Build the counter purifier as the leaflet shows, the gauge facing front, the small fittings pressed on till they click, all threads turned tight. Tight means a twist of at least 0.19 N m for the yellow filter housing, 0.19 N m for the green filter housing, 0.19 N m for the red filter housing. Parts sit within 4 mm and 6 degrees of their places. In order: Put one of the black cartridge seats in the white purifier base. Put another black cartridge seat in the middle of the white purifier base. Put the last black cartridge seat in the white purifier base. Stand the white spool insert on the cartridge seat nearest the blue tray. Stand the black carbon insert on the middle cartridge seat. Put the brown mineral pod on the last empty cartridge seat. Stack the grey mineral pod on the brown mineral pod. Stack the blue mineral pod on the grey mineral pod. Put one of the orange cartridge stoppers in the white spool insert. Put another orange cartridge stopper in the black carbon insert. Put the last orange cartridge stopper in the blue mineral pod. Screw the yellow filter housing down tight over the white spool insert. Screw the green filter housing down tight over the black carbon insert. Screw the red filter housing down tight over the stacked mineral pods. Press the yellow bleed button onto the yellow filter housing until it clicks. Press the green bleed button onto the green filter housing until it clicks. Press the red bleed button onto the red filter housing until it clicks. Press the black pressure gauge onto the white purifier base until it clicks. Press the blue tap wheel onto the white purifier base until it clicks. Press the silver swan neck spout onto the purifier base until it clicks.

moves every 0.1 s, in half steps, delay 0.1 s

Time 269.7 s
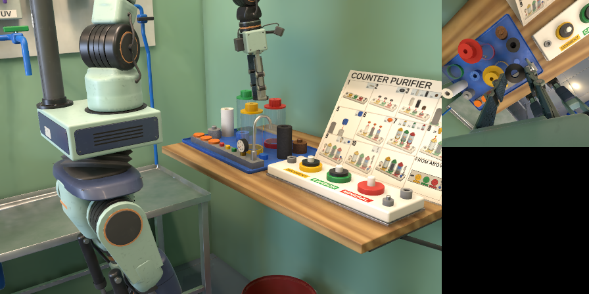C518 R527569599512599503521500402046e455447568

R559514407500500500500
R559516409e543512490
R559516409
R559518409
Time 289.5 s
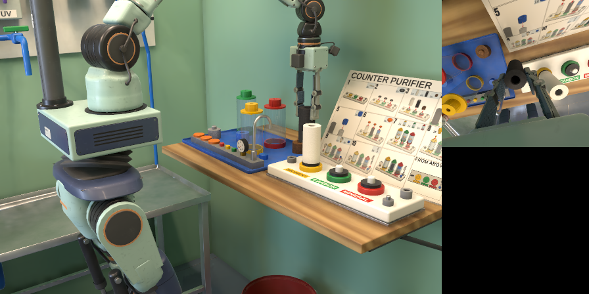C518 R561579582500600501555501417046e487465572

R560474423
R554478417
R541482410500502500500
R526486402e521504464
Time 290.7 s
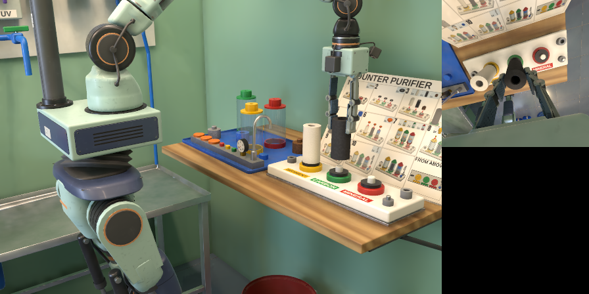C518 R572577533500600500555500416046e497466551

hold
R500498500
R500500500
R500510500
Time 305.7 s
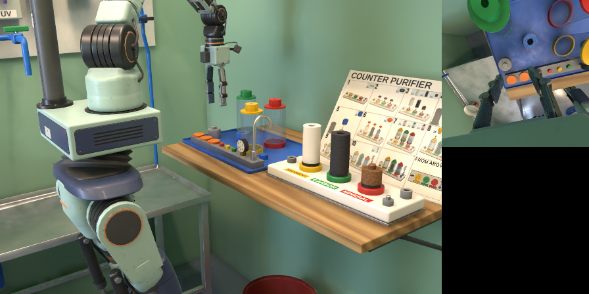C518 R493586659500600499554499416063e451466598

R489560535
R497540514
R500520504
hold
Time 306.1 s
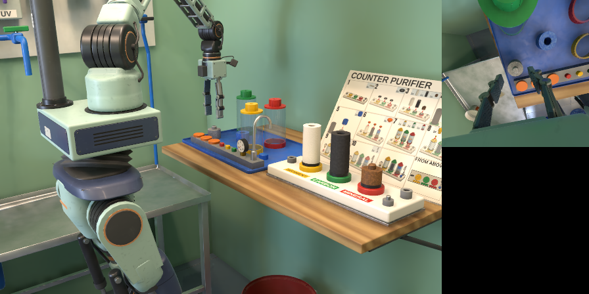C518 R491597665500600499554500416063e452476606

hold
hold
hold
R498518498
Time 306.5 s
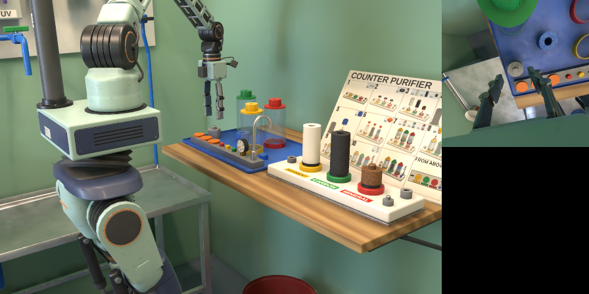C518 R491597665500600500554500416063e452476606

R498538498
R498556498
R500560500
R500550498
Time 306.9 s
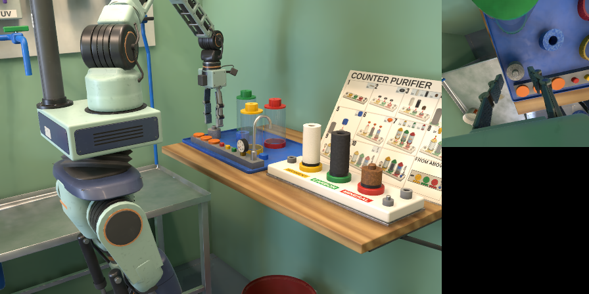C518 R490606665500600500554500416063e453480608

R500532500
R500516500
R500506500
hold
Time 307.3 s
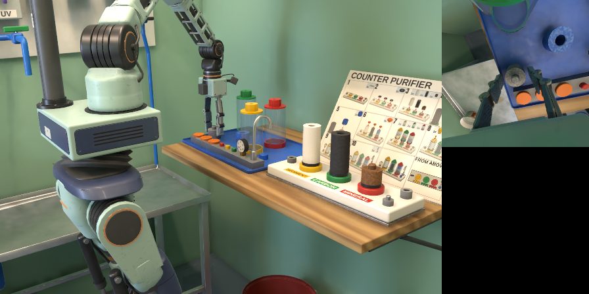C518 R490612665500600500554500416063e455484610

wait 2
R500498500500500500460
R500500500500500500460
R500500500500500500460
R500500500500500500460
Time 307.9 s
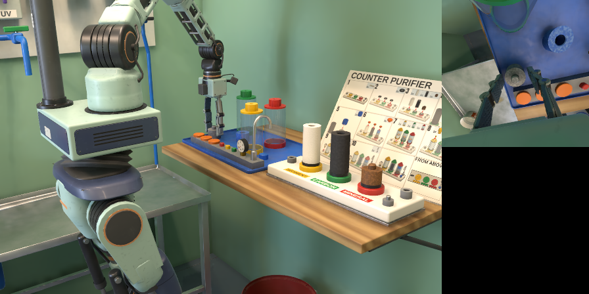C518 R490612665500600500554500416056e455484610

R500500500500500500460
R500500500500500500490
R500500500500500500490
R500500500500500500490
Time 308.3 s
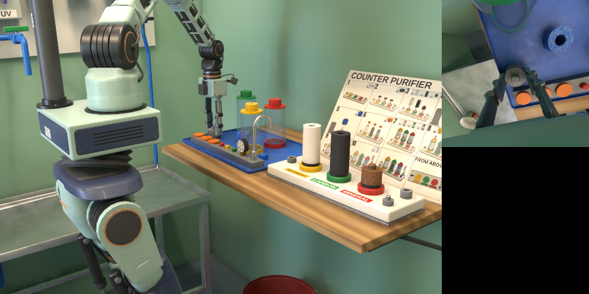C518 R490612665500600500554500416045e455484610

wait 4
R500480498e488488497
R499460490e485472487
R502436470
R506426445
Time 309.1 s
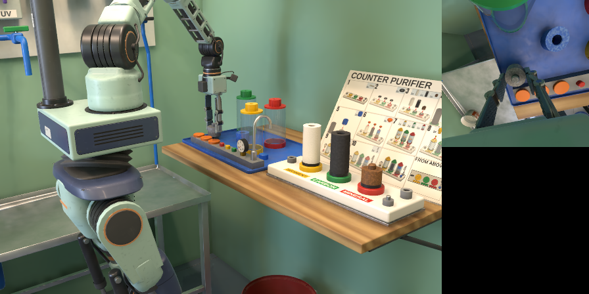C518 R490608664500600500554500416045e453481609

R508424425
R509432411
R514440405
R516444400
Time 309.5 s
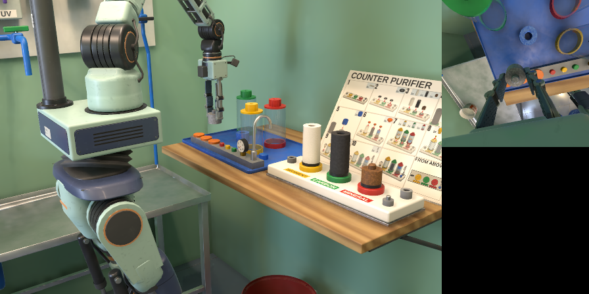C518 R492593650500600501554501416045e451466597

R518450398
R522456398
R526460400
R530462397
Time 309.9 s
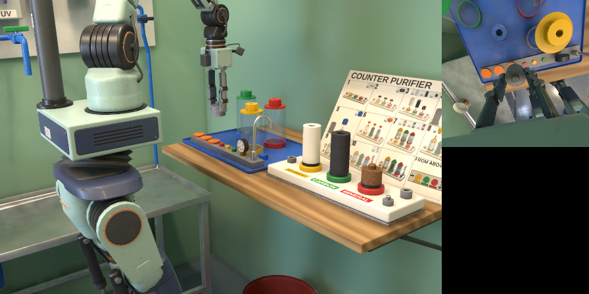C518 R495582628500600501554501416045e451453581

R532464395
R534468399
R538468399
R542470398
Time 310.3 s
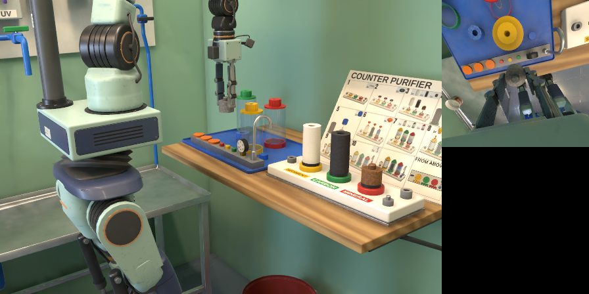C518 R502575606500600501554501416045e451445566

R546472400
R550476402
R553478405498498500500
R557480407
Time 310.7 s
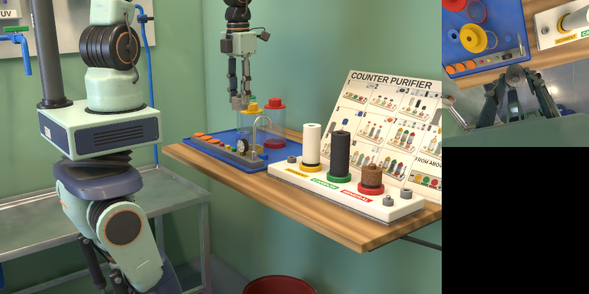C518 R512569584500600501554501416045e452442555

R559482409e517502491
R565482409
R567484410
R569488414
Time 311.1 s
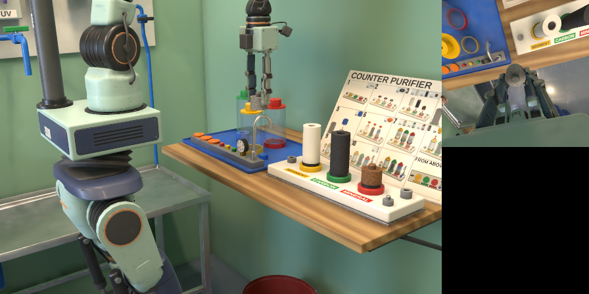C518 R525564564500600501555501417045e456442552

R572492418
R576494420
R580496421
R582500423
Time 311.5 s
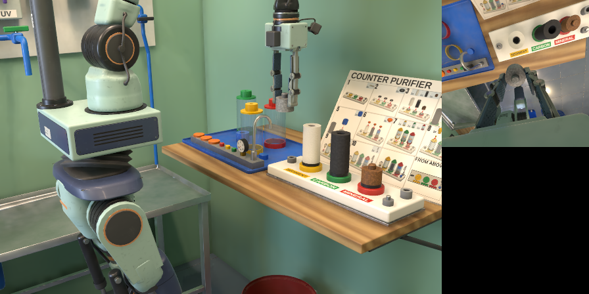C518 R541562546500600500555500417045e467446552

R582504427
R587508429e578546492
R589516431
R589524437
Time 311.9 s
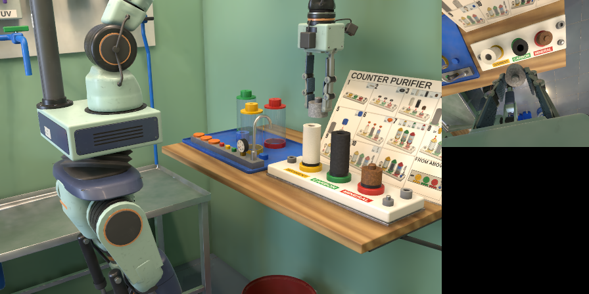C518 R559563530500600500555500417045e483454550

R586534441
R582546445
R569562458
R554572470
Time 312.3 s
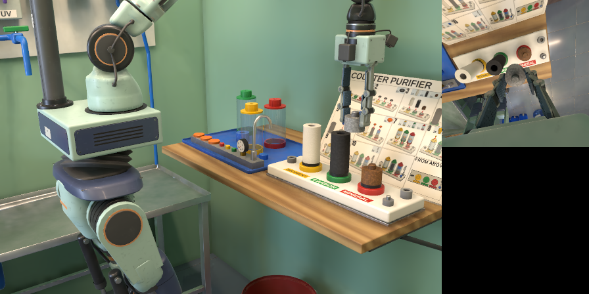C518 R577570517499600500555500417045e501469544

R531562483
R512542495
R502520500
R500506502
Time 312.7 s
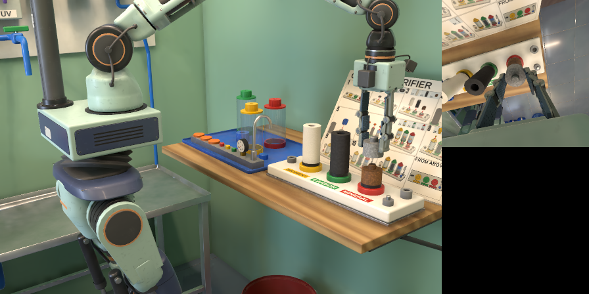C518 R585583512500600500555500417045e509479540

hold
hold
R498512502
R498524502
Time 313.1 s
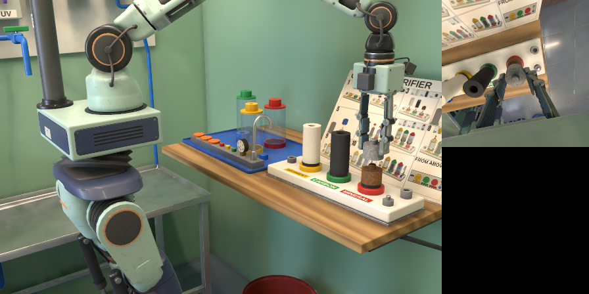C518 R585584512501600500555499417045e509479540

R500526502
R500522500
R500518500
R500518500
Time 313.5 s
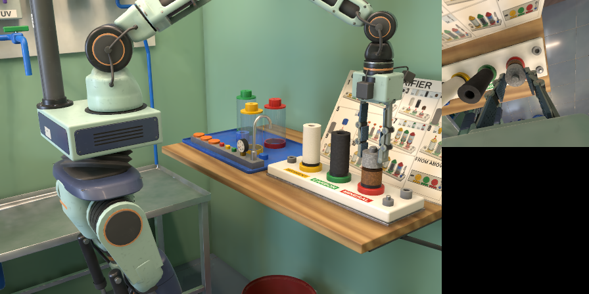C518 R585589512501600500555500417045e511481540

R500510500
hold
hold
R500502500500500500513
hold
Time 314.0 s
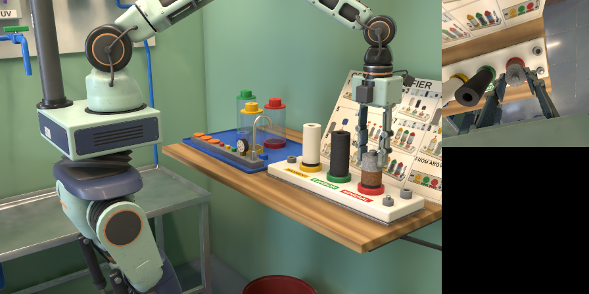C518 R585591512501600500555499417045e511482540

hold
hold
hold
hold
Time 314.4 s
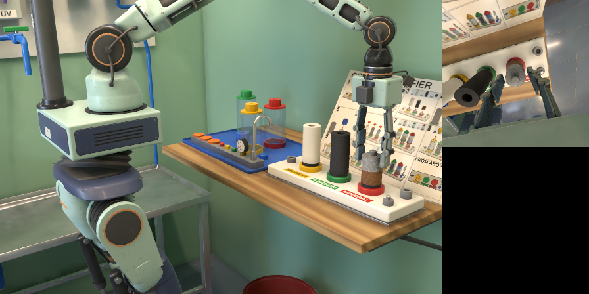C518 R585591512501600500555500417058e511482540

R500490500e500500506
R500474500
R498450506
R493426515
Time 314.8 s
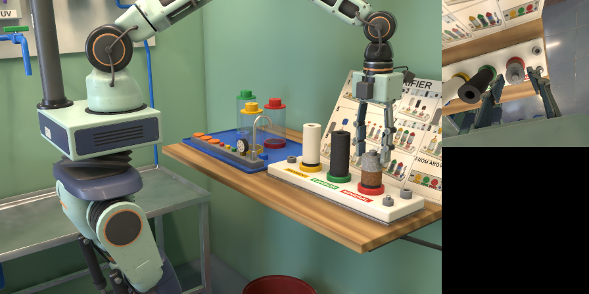C518 R585587513501600500555499417058e511482541

R483412533
R472416554
R464426573500500502500
R460442581
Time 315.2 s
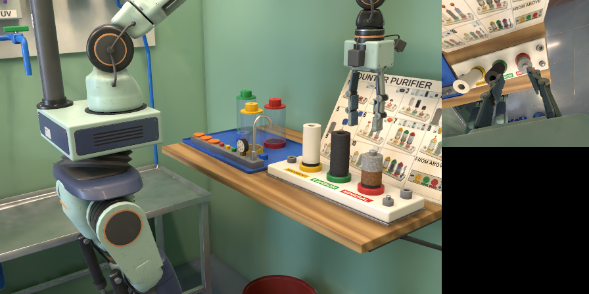C518 R581570521501600500555499417058e503471545

R457454586500500502505
R455462590e447462544
R452468596
R452476596
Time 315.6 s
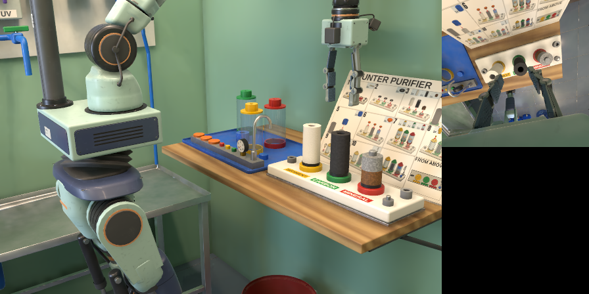C518 R571560541501600500555499417063e491461554

R452480598
R452484598
R452488598
R452492600
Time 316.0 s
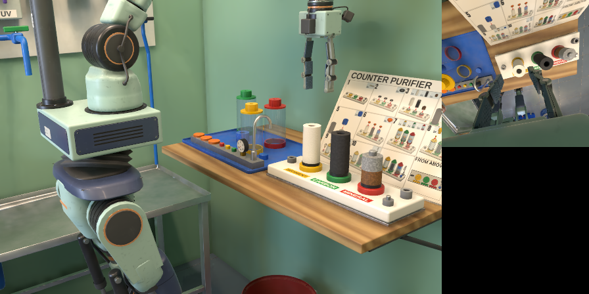C518 R560556562501600500555500417063e480455560

R450494600
R450498598
R450502600
R452504600500500500500e469500535
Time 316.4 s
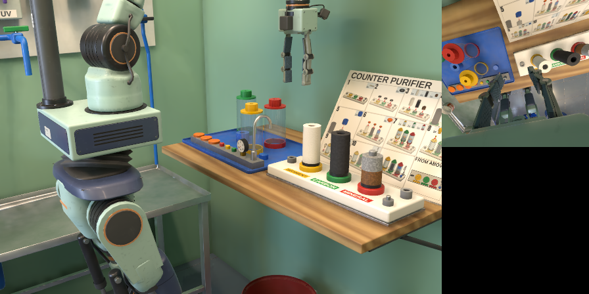C518 R549555583500600500555500416063e471452566

R452508598
R450512600
R454514596
R452518598
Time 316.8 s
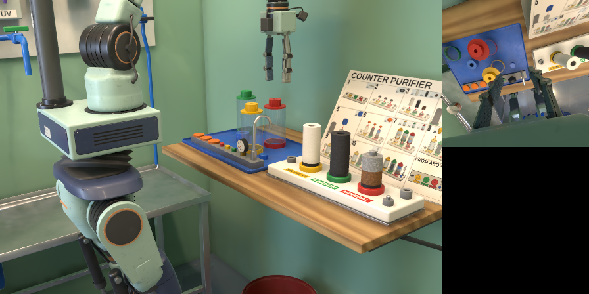C518 R539557604500600499555499416063e465452573

R452524596
R452528596
R453534594
R453540592
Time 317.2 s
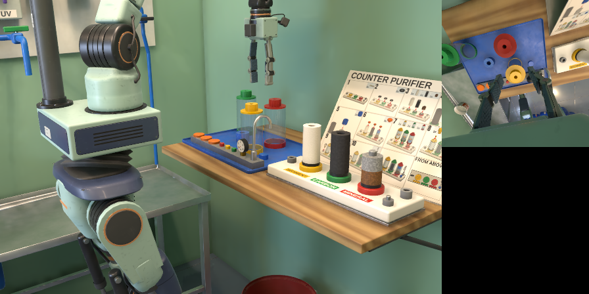C518 R528562625500600499555499416063e462456581

R455550588e488536551
R458560582e488542553
R465574569
R472588554
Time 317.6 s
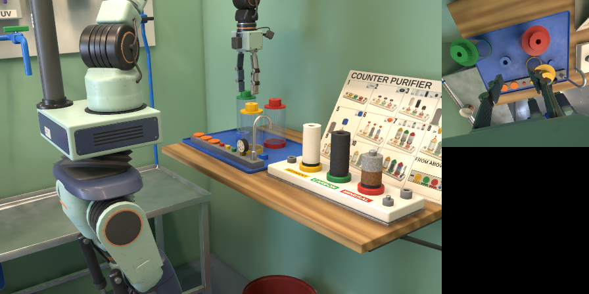C518 R519574644500600499555499417063e460464592

R481598540
R492598521
R497584508
R500558502
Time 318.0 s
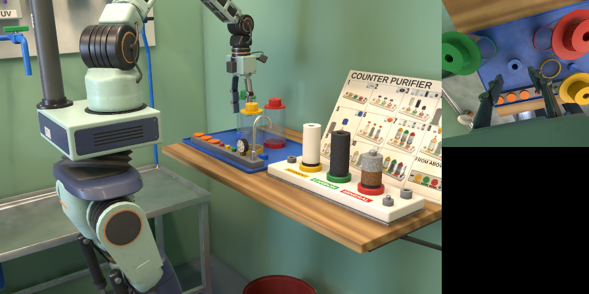C518 R515594651500600499555499416063e462475602

R500532498
R500512498
R500502500
hold
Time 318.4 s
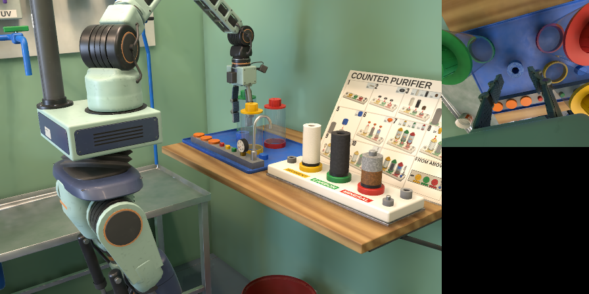C518 R515601651500600500555500416063e463479604

hold
R500514500
R500530500
R500542500
R500546500
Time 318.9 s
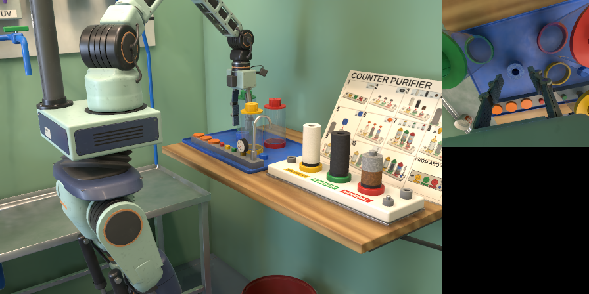C518 R515605651500600500555500416063e464480605

R500540500
R500528500
R500512500
hold
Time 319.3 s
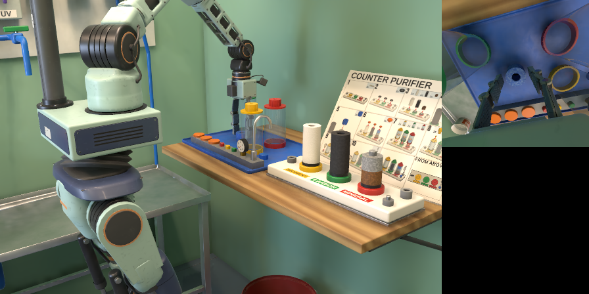C518 R515612651500600500555500416063e466485607

hold
R500500500500500500460
R500500500500500500460
R500500498500500500460
R500500498500500500460
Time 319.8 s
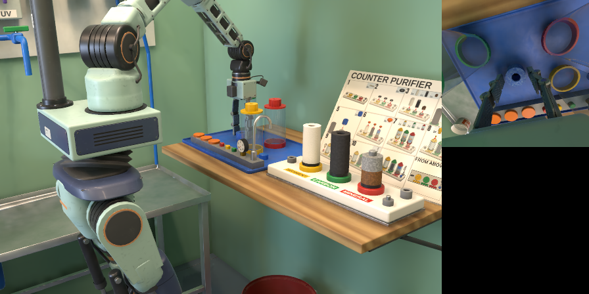C518 R515612651500600500555500416055e466485607

R500500500500500500490
R500500502500500500490
R500500500500500500490
hold
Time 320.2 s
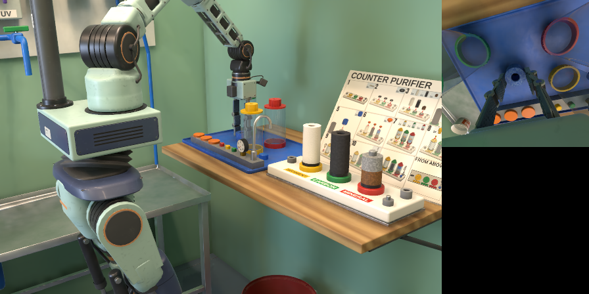C518 R515612651500600500555500416046e466485607

hold
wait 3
R500482500
R500458500
R502428500e479460484
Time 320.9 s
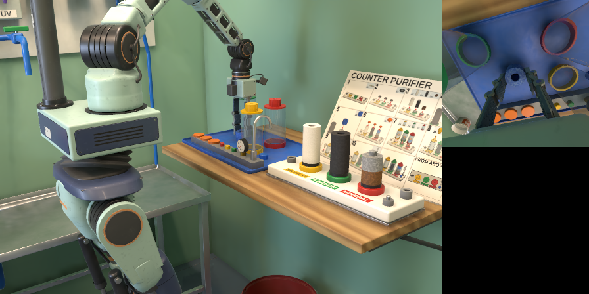C518 R515610651500600500555500416046e466484606

R502406500
R502394496
R507392485
R516394473
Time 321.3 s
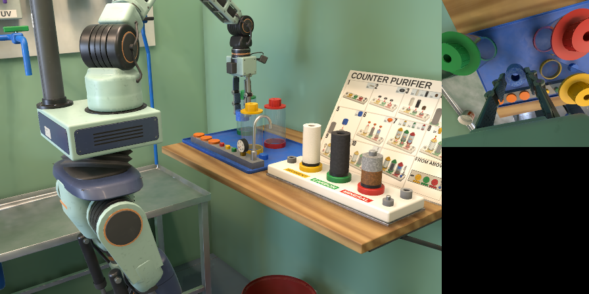C518 R516589650500600500555500416046e462474601

R521402460
R532412443
R538426429
R546442420
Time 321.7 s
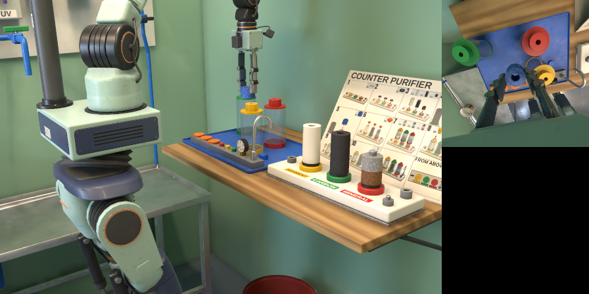C518 R521569640500600500555500416046e460463591

R551452414e509472459
R553464411
R555470409
R559476405
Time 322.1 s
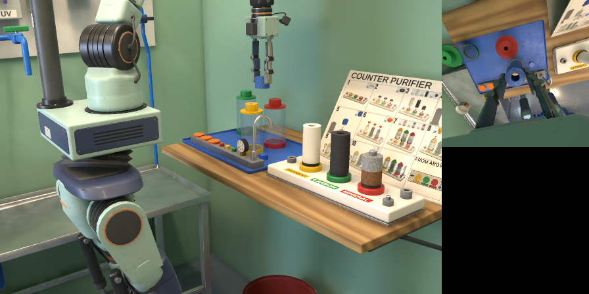C518 R532559621500600500555500417046e462456581

R559482405500502500500
R559486407
R557490409
R559492405
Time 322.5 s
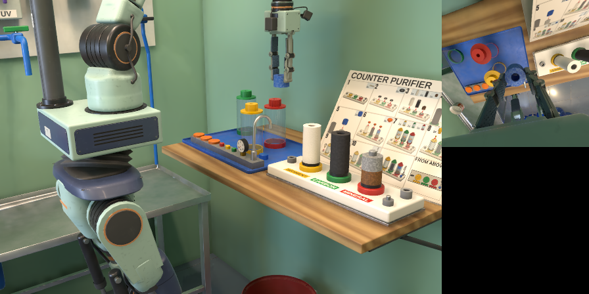C518 R545556601500600501554501416046e468454573

R558494403
R557498405e535512481
R556500403e539514483
R554504403
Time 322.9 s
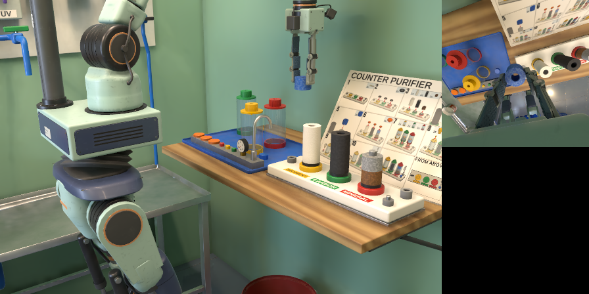C518 R557555580500600501554501416046e475455568

R554504401
R552508400
R548510404
R546514400
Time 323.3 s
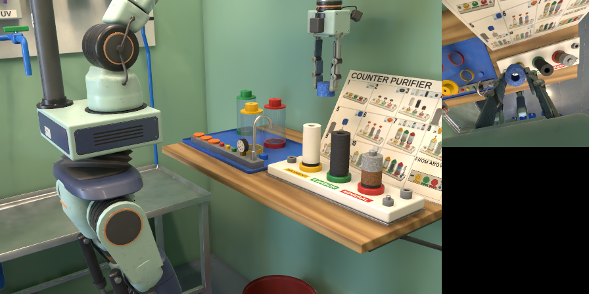C518 R569556559500600500554500416046e485458562

R544514400
R540518400
R536522399
R532528399500500500500
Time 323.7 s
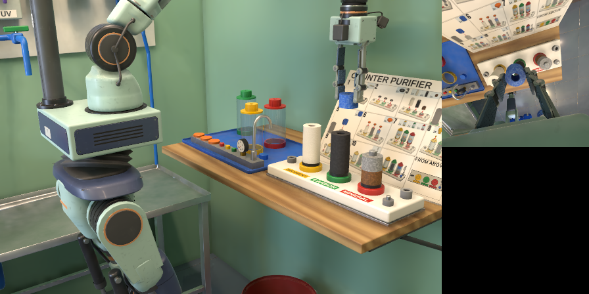C518 R578560537500600500554500416046e495464553

R530536399e543540460
R523546412
R518552424
R510548451
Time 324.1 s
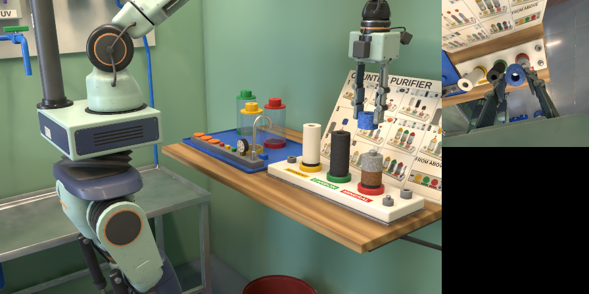C518 R584569517499600501554501416046e504472544

R504538478
R502520496
hold
hold
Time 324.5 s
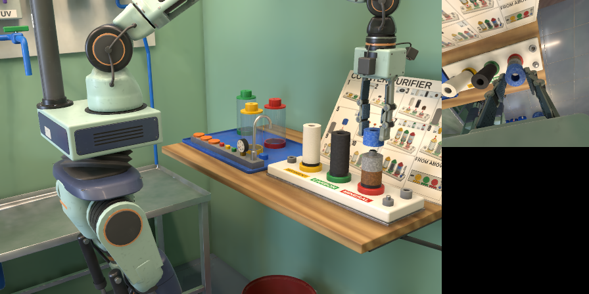C518 R585575512500600500554500416046e508477540

hold
R500510500
R500522500
R500526500
R500522500
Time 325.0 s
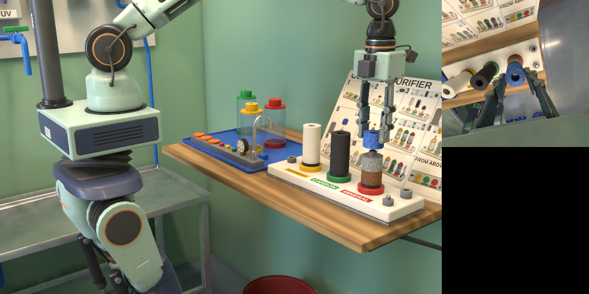C518 R585578512500600500554500416046e508477540

R500518500
R500516500
R500510500
hold
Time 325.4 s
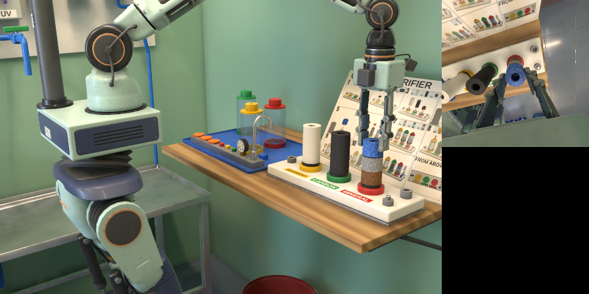C518 R585582512500600500554500416046e509479540

hold
R500500500500500500512
hold
hold
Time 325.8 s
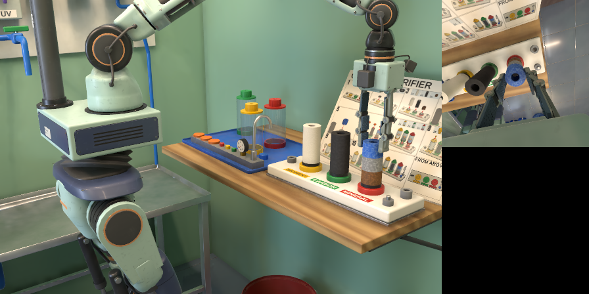C518 R585582512500600500554500416046e509479540

hold
hold
hold
R500492500
R500476500
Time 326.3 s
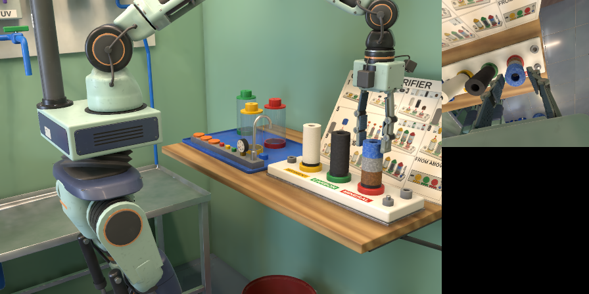C518 R585582512500600500554500416058e509479540

R494452506500498500500
R483430515500496500500
R462424527500492500500
R441430541500488500500
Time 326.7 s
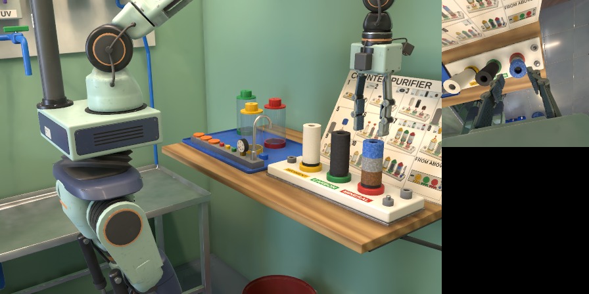C518 R583571514500600500556500417058e506474541

R424444554500486502500
R417460561500484502500
R415476563500482502497e424442528
R413488565500482502500
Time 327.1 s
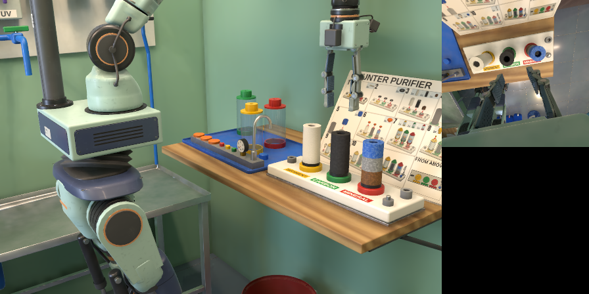C518 R566560526501600500565500424058e490458546

R411494567500482502500
R413500567500482502500
R415504569500482502500
R415508571500482502500
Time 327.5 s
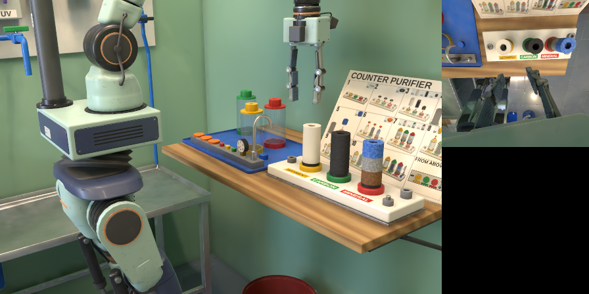C518 R547559540501600500575499433055e473448549

R419510571500484502500
R420514573500484502500
R424518574500482502500
R426520576500482502500
